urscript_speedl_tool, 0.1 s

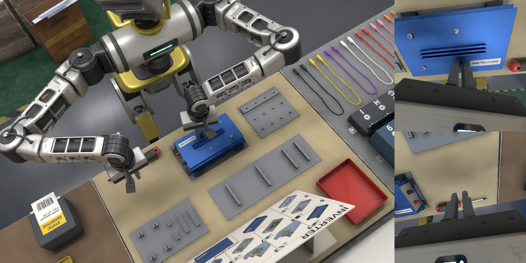R -263 1035 389, 0 100 0, -85 0 -53, 11. L -63 1084 561, -1 100 0, -97 -1 -22, 8. Base. Camera 1155, -6 89 46, 100 7 0

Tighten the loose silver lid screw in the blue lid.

speedl(in_tool([0.000, 0.000, 0.000, 0.00, 0.00, 0.00]), a=5) # right
rq_move(230) # right
speedl(in_tool([0.008, 0.004, 0.000, -0.05, -0.06, 2.08]), a=5) # left
rq_move(255) # left
set_base([0.000, 0.000, 0.00])
